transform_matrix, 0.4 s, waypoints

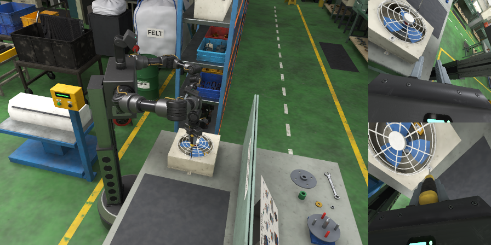R 476 -315 262, 0 0 -100, 58 -81 0, 29. L 493 101 280, -39 -75 -54, -89 15 43, 30. Base. Camera 227 -1582 1363, 12 79 -60, 99 -12 4
right matrix: 0.811 0.585 -0.001 0.476 0.585 -0.811 0.004 -0.315 0.001 -0.004 -1.000 0.262; gripper: 0.029
left matrix: 0.242 -0.889 -0.389 0.493 -0.648 0.150 -0.747 0.101 0.722 0.433 -0.539 0.280; gripper: 0.030
base: 0.000 0.000 0.000

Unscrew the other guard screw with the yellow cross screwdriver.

right matrix: 0.945 -0.327 0.002 0.475 -0.327 -0.945 0.003 -0.313 0.001 -0.004 -1.000 0.261; gripper: 0.000
left matrix: 0.242 -0.889 -0.388 0.493 -0.648 0.150 -0.746 0.101 0.722 0.432 -0.540 0.280
